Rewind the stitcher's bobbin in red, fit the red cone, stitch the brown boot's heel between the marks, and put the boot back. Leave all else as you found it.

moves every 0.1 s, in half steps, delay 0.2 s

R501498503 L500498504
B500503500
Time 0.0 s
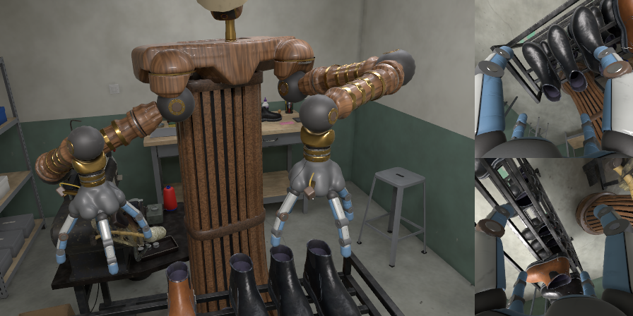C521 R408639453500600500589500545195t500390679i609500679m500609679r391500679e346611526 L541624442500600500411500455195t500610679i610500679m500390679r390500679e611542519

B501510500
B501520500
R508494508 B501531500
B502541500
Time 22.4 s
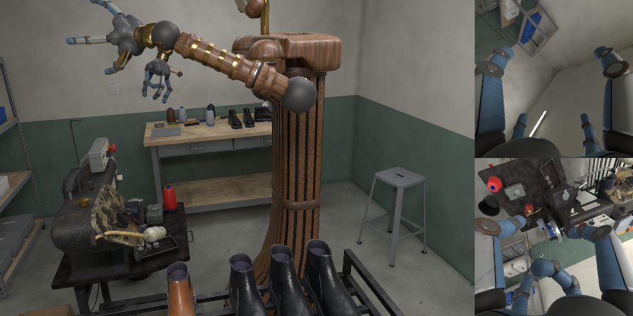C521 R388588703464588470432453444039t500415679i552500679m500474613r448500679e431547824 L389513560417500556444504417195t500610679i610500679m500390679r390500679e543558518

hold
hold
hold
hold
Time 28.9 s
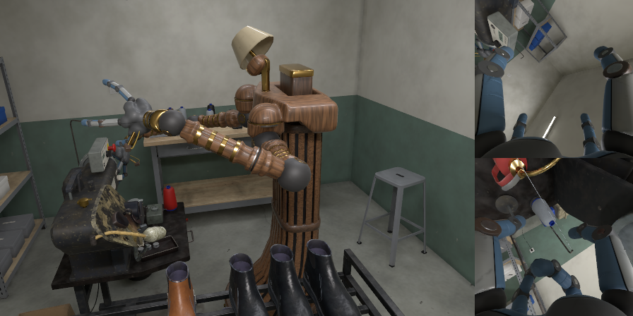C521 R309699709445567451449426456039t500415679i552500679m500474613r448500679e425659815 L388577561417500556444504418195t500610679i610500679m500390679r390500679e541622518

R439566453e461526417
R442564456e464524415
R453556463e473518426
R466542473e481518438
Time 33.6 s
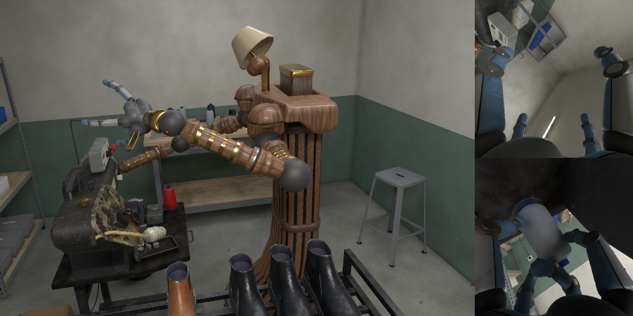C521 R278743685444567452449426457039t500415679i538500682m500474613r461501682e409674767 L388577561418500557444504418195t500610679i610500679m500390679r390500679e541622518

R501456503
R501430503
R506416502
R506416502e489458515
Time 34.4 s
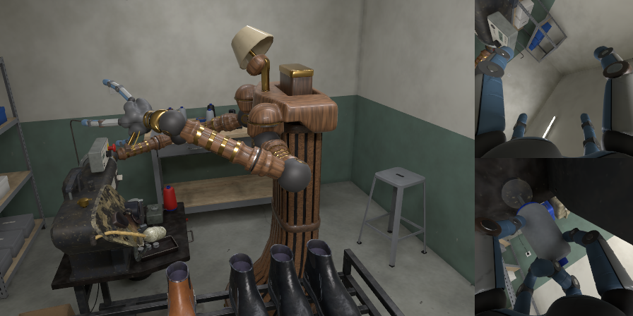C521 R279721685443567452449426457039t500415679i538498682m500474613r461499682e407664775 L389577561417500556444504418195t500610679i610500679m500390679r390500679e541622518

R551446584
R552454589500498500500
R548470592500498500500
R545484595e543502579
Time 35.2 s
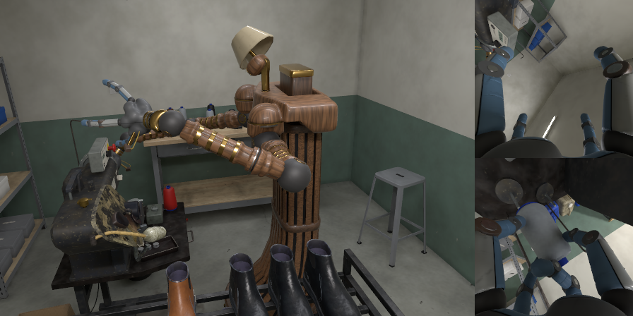C521 R297706719443567452449426456039t500415679i538498682m500474613r461499682e422660810 L388577561418500557444504418195t500610679i610500679m500390679r390500679e541622518

R547522589
R552538572
R561556552
R566568539e560546532
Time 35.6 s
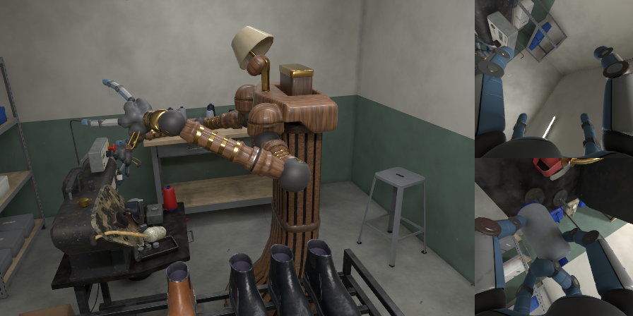C521 R306710739443567452449426456039t500415679i538498682m500474613r461499682e435664824 L388577561418500557443504418195t500610679i610500679m500390679r390500679e541622518

R569576531e560544527
R569576531e563546524
R572576530e565548521
R566572528e561544515
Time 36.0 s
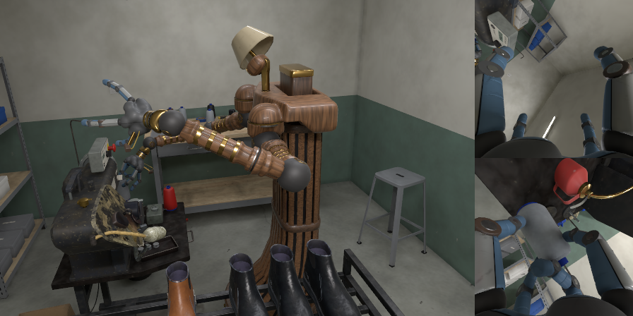C521 R320726747443567452449426456039t500415679i538498682m500474613r461499682e450674832 L388577561418500557443504418195t500610679i610500679m500390679r390500679e541622518

R541550517e536528507
R515526506
R502510501
hold
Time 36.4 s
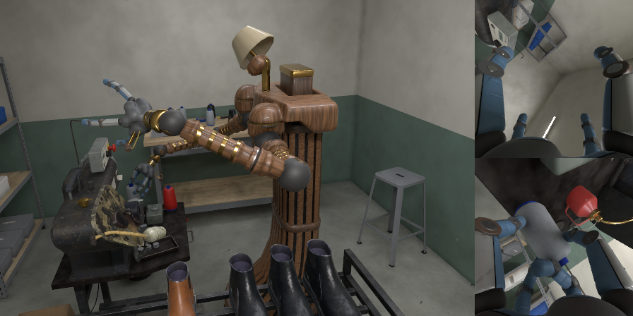C521 R331739752443567452450425457039t500415679i538498682m500474613r461498682e463684836 L389577562418500557444504418195t500610679i610500679m500390679r390500679e541622518

hold
hold
hold
hold
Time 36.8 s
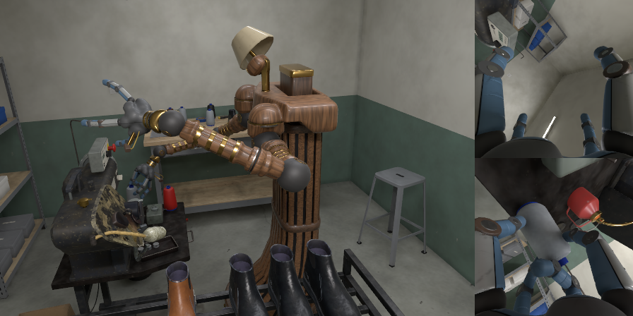C521 R331740751443567452449426456039t500415679i538498682m500474613r461498682e463684835 L388577561418500557444504418195t500610679i610500679m500390679r390500679e541622518

hold
R502506501
R502514501
R502518501
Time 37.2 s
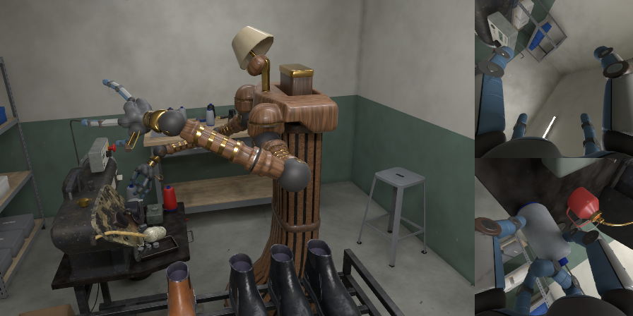C521 R331740751443567452449426456039t500415679i538498682m500474613r461498682e462684835 L388577561417500557444504418195t500610679i610500679m500390679r390500679e541622518

R504518502
R504514502
R501508503
R502502501
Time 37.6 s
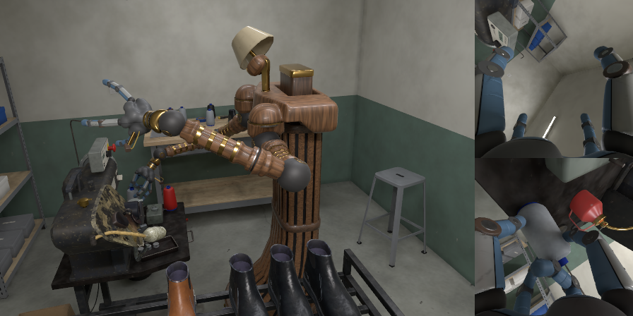C521 R331745751444567452449426456039t500415679i538498682m500474613r461498682e463686834 L388577561417500557444504418195t500610679i610500679m500390679r390500679e541622518

hold
R504498502
hold
hold
hold
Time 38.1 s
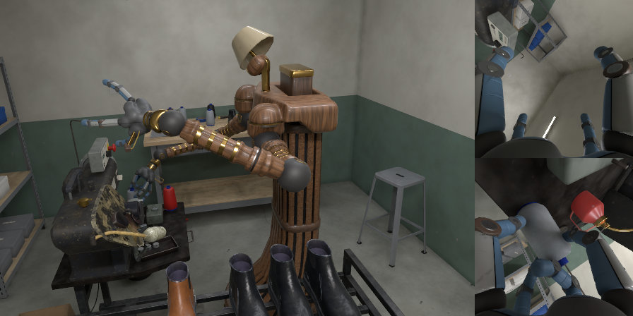C521 R331746751443567452449426456039t500415679i538498682m500474613r461499682e463687834 L388577561418500557444504418195t500610679i610500679m500390679r390500679e541622518

Ri510500500m500500501r490500500
Ri508500499r492500499
hold
R502500501i509501499r492500499
Ri507501499r494501499
Rr495501498
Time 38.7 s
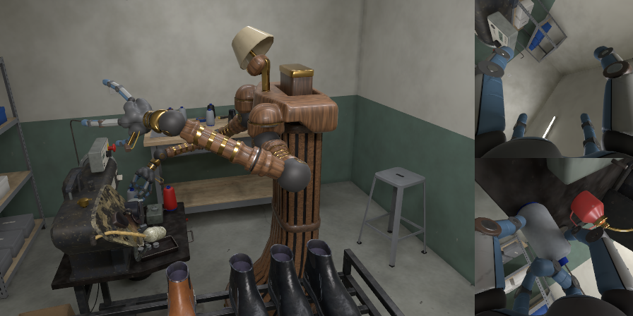C521 R331746751443567452449426456039t500415679i545498681m500474613r454499681e463687834 L388577561418500557444504418195t500610679i610500679m500390679r390500679e541622518

Ri503501499
Ri501501499
hold
hold
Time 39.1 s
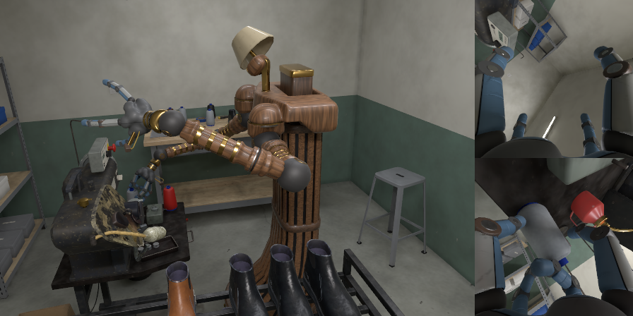C521 R331746751443567452449426456039t500415679i552500680m500474613r448500679e463687834 L388577561418500557444504418195t500610679i610500679m500390679r390500679e541622518

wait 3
R514458512
R529418525e520460535
R540406534e530450543
R547422533500494500500e533456540
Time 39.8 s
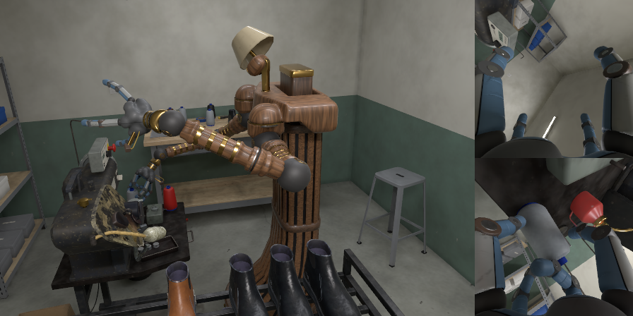C521 R332743752443567452449426456039t500415679i552500679m500474613r448500679e464686835 L388577561417500556444504418195t500610679i610500679m500390679r390500679e541622518

R554450527498480499500
R559478520498468499500
R559492518498464499500
R563496516500462500500
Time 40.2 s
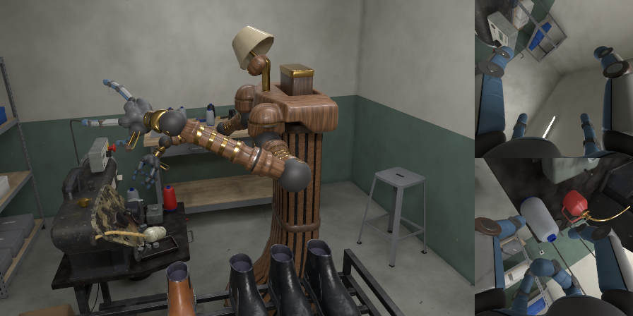C521 R342727758446567449452426453039t500415679i552500679m500474613r448500679e472677844 L389577561417500557444504418195t500610679i610500679m500390679r390500679e541622518

R563496516500460500500
R563496516498460499500e517502505
R563496516498462499500
R564496514500462500500
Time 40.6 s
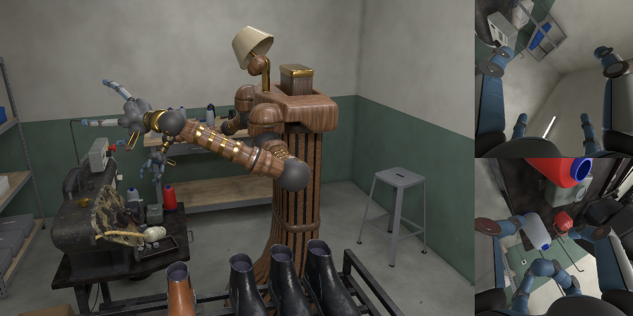C521 R356726761462567437466426442039t500415679i552500679m500474613r448500679e479677847 L388577561418500557444504418195t500610679i610500679m500390679r390500679e541622518

R564496514501462498500
R564496514499462497500e499494502
R564496514498460499500e497490503
R560496512500462500500
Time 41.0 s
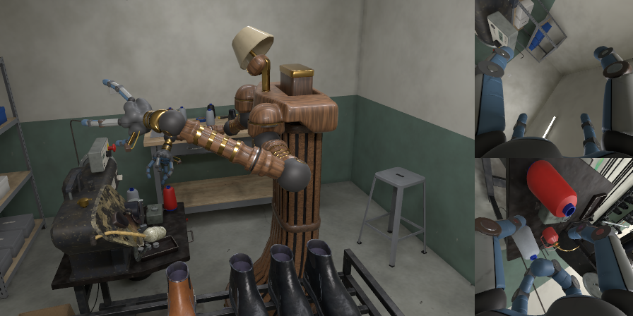C521 R370725764480567429483426435039t500415679i552500679m500474613r448500679e483677847 L388577561418500557444504418195t500610679i610500679m500390679r390500679e541622518

R547504507501470498500
R534510501499480497500
R518508499498490499500
R506502500500496500500
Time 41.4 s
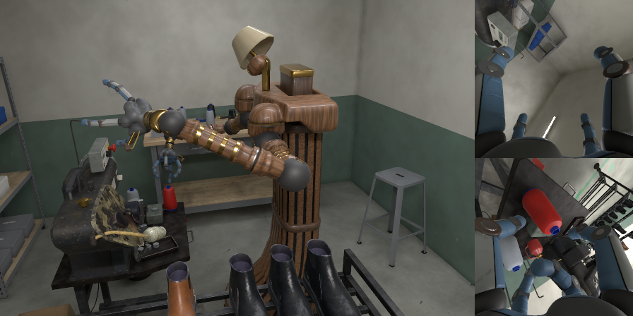C521 R383725766499567426500426433039t500415679i552500679m500474613r448500679e483676848 L388577561418500557444504418195t500610679i610500679m500390679r390500679e541622518

R502500501
hold
hold
hold
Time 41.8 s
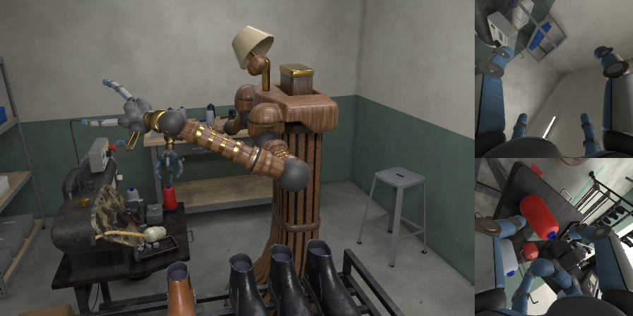C521 R385727766503567426503426433039t500415679i552500679m500474613r448500679e483677848 L388577561418500557444504418195t500610679i610500679m500390679r390500679e541622518

hold
hold
R503500499
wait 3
R502520486
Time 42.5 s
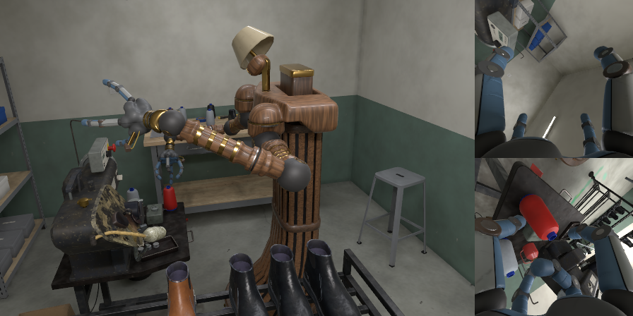C521 R385727766503567426503426433039t500415679i552500679m500474613r448500679e483677848 L388577561417500557444504418195t500610679i610500679m500390679r390500679e541622518

R502542470e486518488
R501552466
R502552470
R503554473
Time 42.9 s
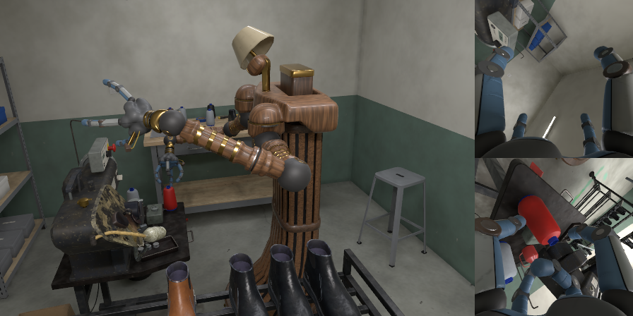C521 R385733761503567426503426433039t500415679i552500679m500474613r448500679e482679846 L388577561417500556444504418195t500610679i610500679m500390679r390500679e541622518

R503552477e490524483
R502538486
R503522493
R503510497
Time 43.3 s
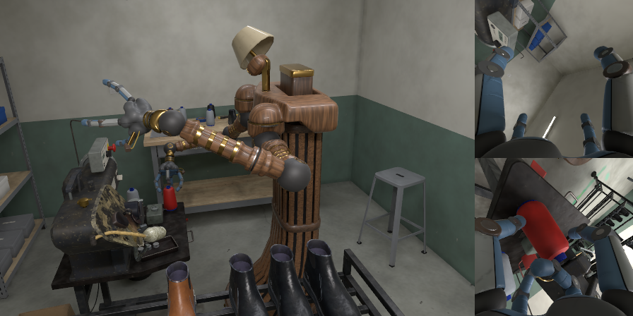C521 R385744756503567426503426433039t500415679i552500679m500474613r448500679e481685843 L388577561418500557444504418195t500610679i610500679m500390679r390500679e541622518

hold
hold
Ri490500500r510500500
Ri493500502m500500499r507500502
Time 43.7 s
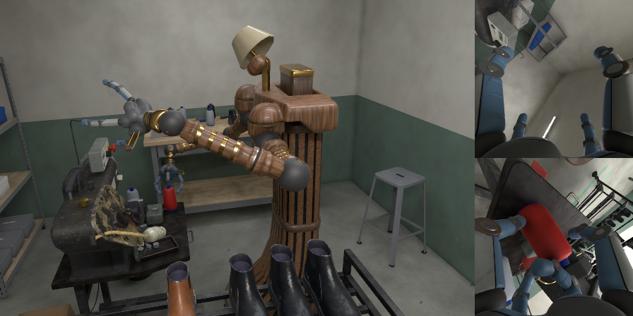C521 R385746755503567426503426433039t500415679i552500679m500474613r448500679e481687842 L388577561418500557444504418195t500610679i610500679m500390679r390500679e541622518

Ri493500502r507500502
Ri491500500r508500500
Ri489500499r511500499
Ri488500498m500500501r511500498
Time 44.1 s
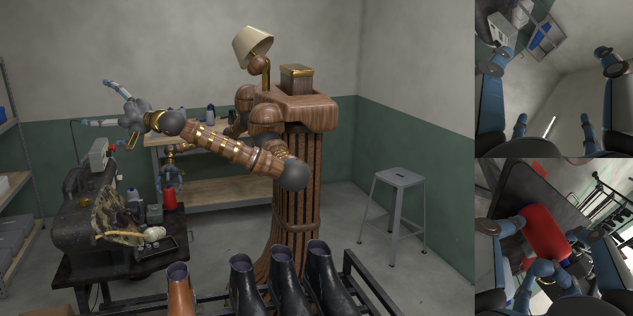C521 R385747755503567426503426433039t500415679i544500681m500474613r455500681e481687842 L388577561417500557444504418195t500610679i610500679m500390679r390500679e541622518

Ri488500498r511501499
Ri487500497r511501498
Rr512501497
Ri488499496
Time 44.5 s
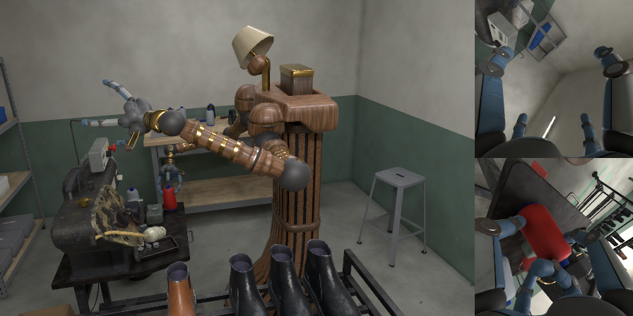C521 R385746755503567426503426433039t500415679i539501682m500474613r461500682e481687842 L388577561417500557444504418195t500610679i610500679m500390679r390500679e541622518

Rr513500496
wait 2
R502492501
R502478501
R502444501
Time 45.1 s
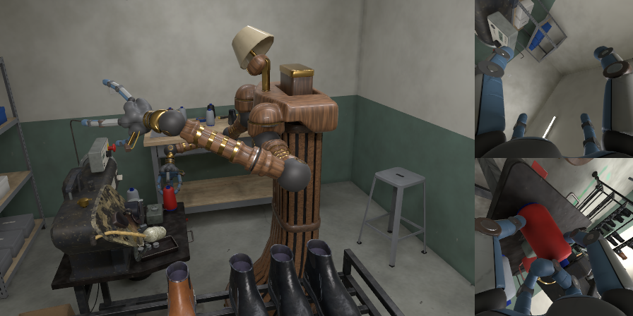C521 R385746755503567426503426433039t500415679i538500682m500474613r461500682e481687842 L388577561418500557444504418195t500610679i610500679m500390679r390500679e541622518

R502410501500498500500e490458520
R498394499e483448521
R494398493500502500500e482452516
R486414481498512499500e486464512
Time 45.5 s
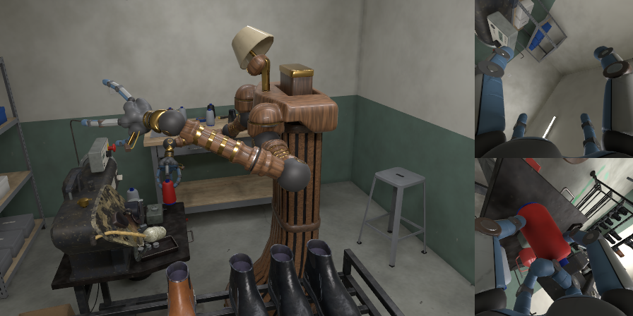C521 R385733755503567426503426433039t500415679i538499682m500474613r461499682e480682844 L388577561418500557444504418195t500610679i610500679m500390679r390500679e541622518

R476430470497522501500e490472509
R466442457497530501500
R458448450497534501500
R457452447499536502500
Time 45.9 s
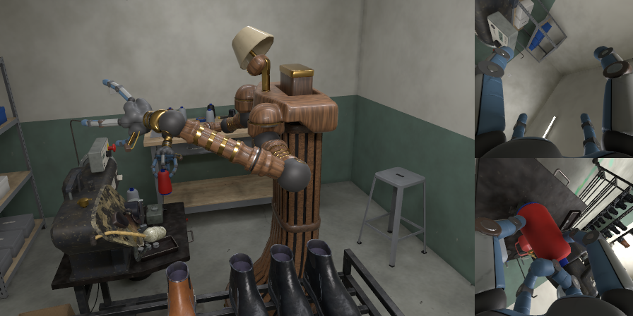C521 R380715750495567426495426433039t500415679i538499682m500474613r461499682e478673848 L388577561417500557444504418195t500610679i610500679m500390679r390500679e541622518

R454454448500538500500
R454454448499538502500e462460497
R455452447499538502500e455456494
R456452449497536501500e448454489
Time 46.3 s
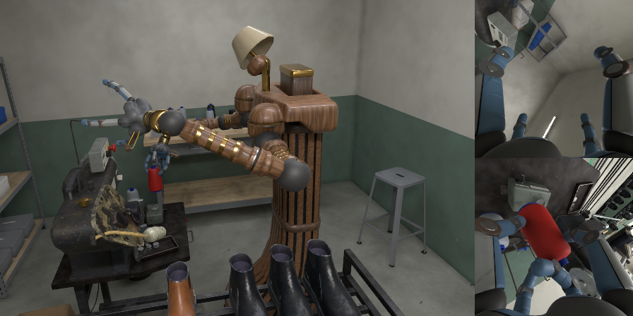C521 R369705739475568431477427436039t500415679i538499682m500474613r461499682e472667848 L388577561417500556444504418195t500610679i610500679m500390679r390500679e541622518

R452454449497536501500
R442462456499532502500
R431472462499526502500
R416484473499520502500e431490458
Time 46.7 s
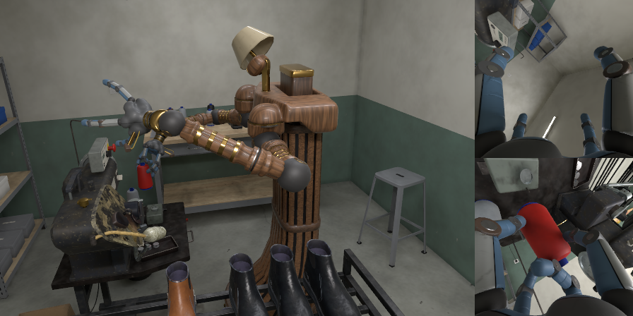C521 R358696727458567439461426445039t500415679i538499682m500474613r461499682e461656846 L388577561417500556444504418195t500610679i610500679m500390679r390500679e541622518

R406492480499516502500e432492454
R401496487501514503500e434496451
R399498488501512503500e434496446
R399498488499512502500e438496446
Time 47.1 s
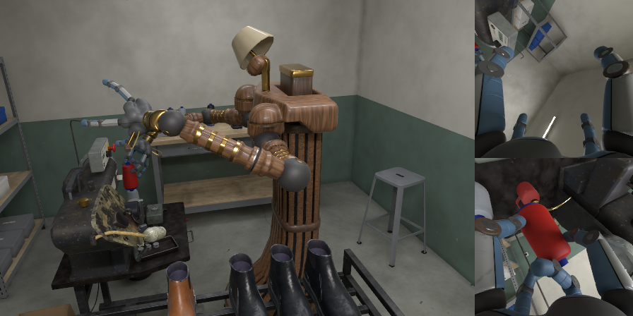C521 R338693722450567445454426451039t500415679i538499682m500474613r461499682e447653838 L388577561417500556444504418195t500610679i610500679m500390679r390500679e541622518

R400500486499512502500e440496442
R407508478501512503500e438500435
R415518469501510503500e442504432
R425530458e446514427
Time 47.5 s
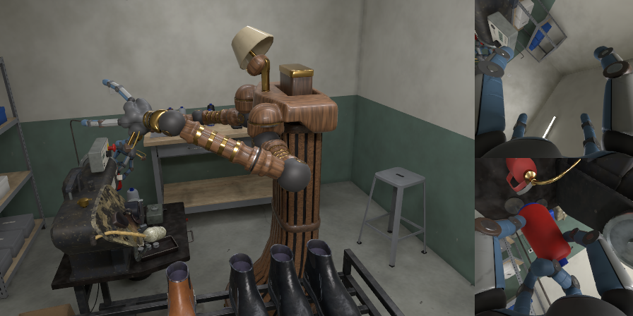C521 R316693718446567449450426455039t500415679i538499682m500474613r461499682e433651826 L388577561417500556444504418195t500610679i610500679m500390679r390500679e541622518

R434542446e448520422
R440552440e450524416
R444554437e453528411
R443550435e455524405
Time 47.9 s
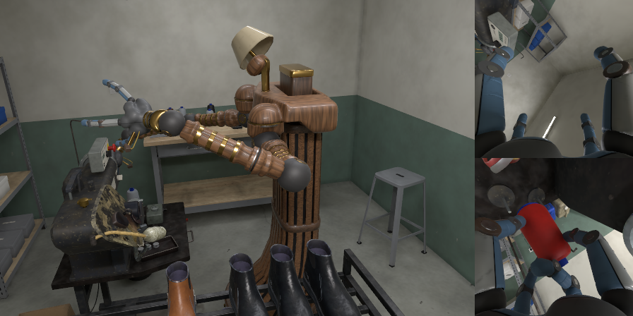C521 R299701707444567451449426456039t500415679i538499682m500474613r461499682e421653811 L388577561417500556444504418195t500610679i610500679m500390679r390500679e541622518

R441548434e456520397
R441544434e459516390
R444540437e467514388
R465530464e480512424
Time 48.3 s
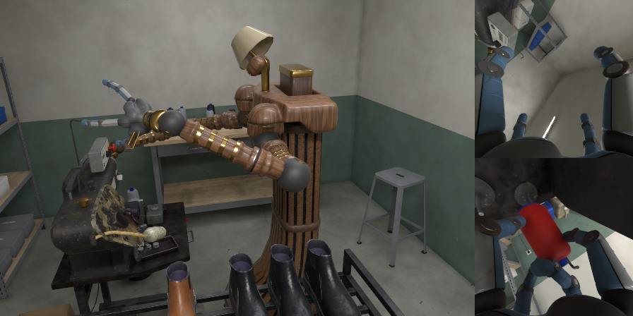C521 R286712693444567451449426456039t500415679i538499682m500474613r461499682e411658792 L388577561417500556444504418195t500610679i610500679m500390679r390500679e541622518

R490522492
hold
R504502506
R503498503
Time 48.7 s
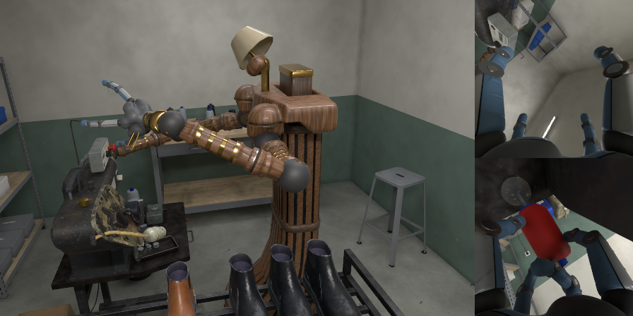C521 R279718686444567452449426456039t500415679i538499682m500474613r461499682e407660777 L388577561418500557444505418195t500610679i610500679m500390679r390500679e541622518

hold
hold
hold
hold
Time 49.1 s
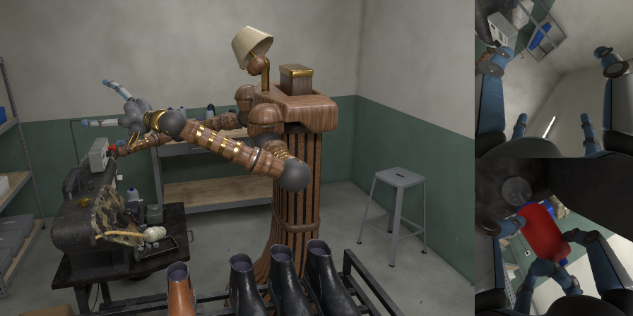C521 R279718686444567452449426456039t500415679i538499682m500474613r461499682e407661777 L388577561417500556444504418195t500610679i610500679m500390679r390500679e541622518

hold
hold
R503496503
R504496506
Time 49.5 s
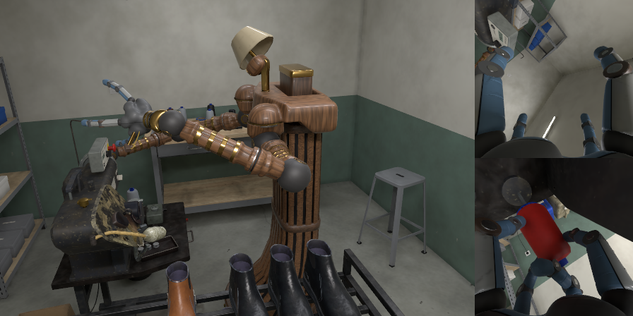C521 R279718686444567452449426456039t500415679i538499682m500474613r461499682e407661777 L388577561418500557444504418195t500610679i610500679m500390679r390500679e541622518

hold
R503496503
hold
hold
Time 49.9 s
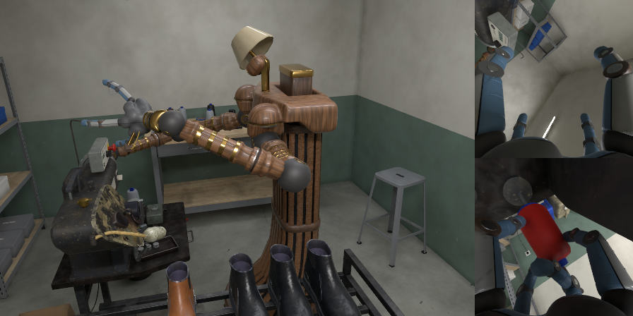C521 R280718686444567452449426456039t500415679i538499682m500474613r461499682e407661778 L388577561418500557444504418195t500610679i610500679m500390679r390500679e541622518

R504500502
R504508502
R504522502
R504534502
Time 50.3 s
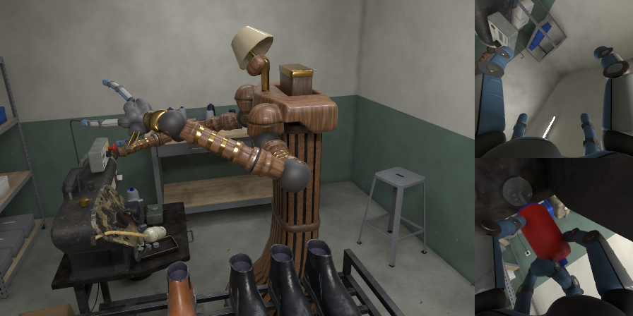C521 R280719686444567452449426456039t500415679i538499682m500474613r461499682e407661778 L388577561418500557444504418195t500610679i610500679m500390679r390500679e541622518

R504550502
R503562503e503530473
R504566502e502534468
R503564503e506532470
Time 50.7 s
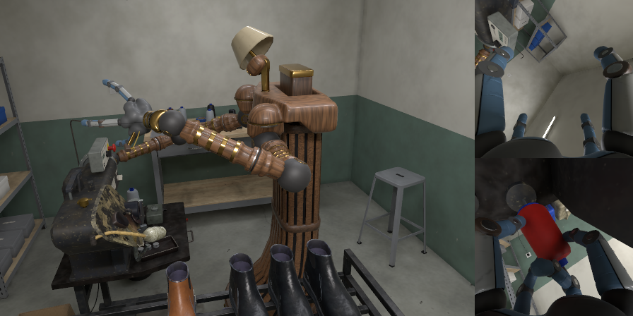C521 R280729686444567452449426456039t500415679i538499682m500474613r461499682e408665776 L388577561417500556444504418195t500610679i610500679m500390679r390500679e541622518

R503548503
R503526503
R504512502
R504506502
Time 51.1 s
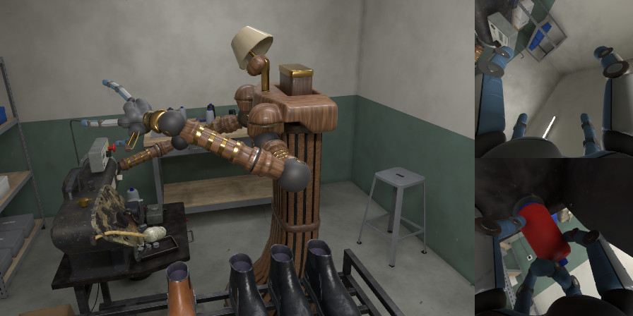C521 R279741686444567452449426456039t500415679i538499682m500474613r461499682e409672771 L388577561417500556444504418195t500610679i610500679m500390679r390500679e541622518

hold
hold
hold
Ri510500500r491500500
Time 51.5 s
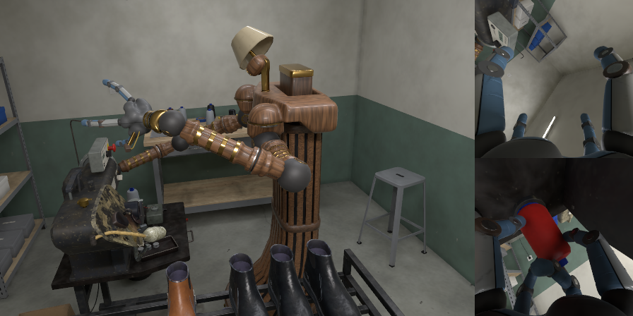C521 R280743686444567452449426456039t500415679i538499682m500474613r461499682e409673770 L388577561417500557444504418195t500610679i610500679m500390679r390500679e541622518

Ri508500499r492500499
hold
R503500503i509500499r491500499
Ri507501499
Ri505501499r495501499
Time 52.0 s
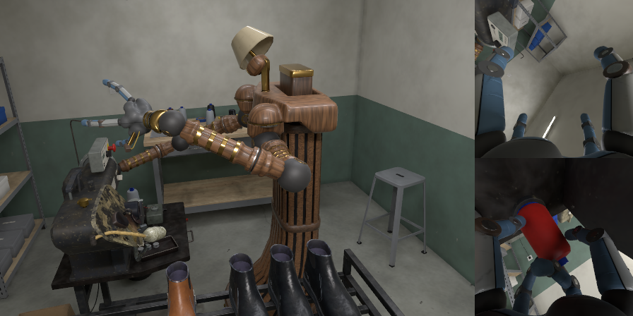C521 R280743686444567452449426456039t500415679i545499681m500474613r454499681e409673770 L388577561418500557444504418195t500610679i610500679m500390679r390500679e541622518

Ri502501499r498501499
Rr499501499
Ri501500499r500500499
hold
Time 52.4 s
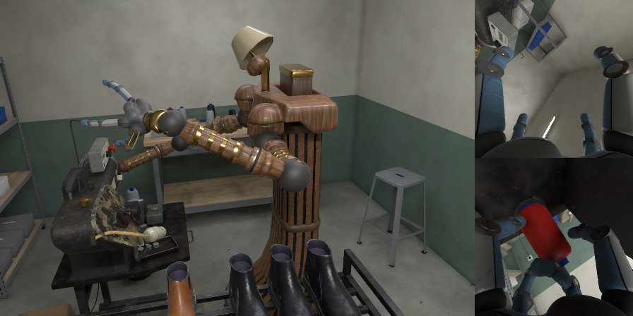C521 R279743686444567452449426456039t500415679i552500680m500474613r448500680e409673770 L388577561418500557444504418195t500610679i610500679m500390679r390500679e541622518

hold
hold
hold
hold
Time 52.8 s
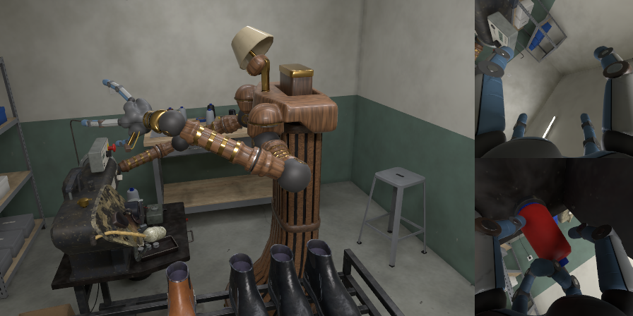C521 R279743686444567452449426456039t500415679i552500679m500474613r448500679e409673770 L388577561418500557444504418195t500610679i610500679m500390679r390500679e541622518

hold
hold
R516456513
R530416526500502500500e502464568
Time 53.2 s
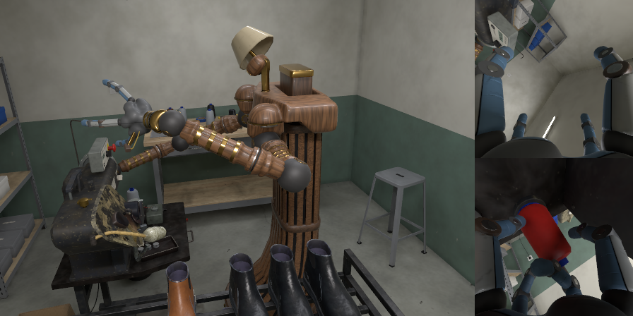C521 R279743686444567452449426456039t500415679i553500679m500474613r448500679e409673770 L388577561418500557444504418195t500610679i610500679m500390679r390500679e541622518

R540400539e507458581
R548410542e514462580
R554420547e522468581
R563430552e530474584
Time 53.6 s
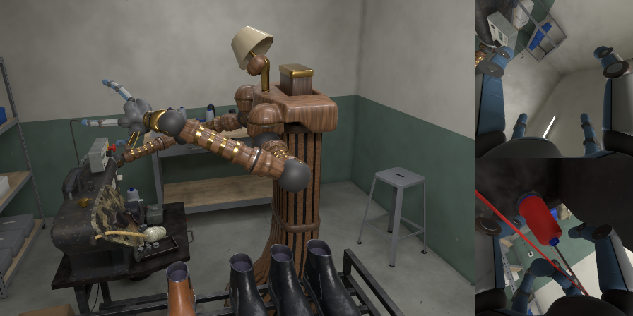C521 R286727692443567453449426457039t500415679i553500679m500474613r448500679e410667783 L389577561418500557443504418195t500610679i610500679m500390679r390500679e541622518

R566434556e533478581
R567436558e537478578
R568434559e540476575
R569436557e542474572
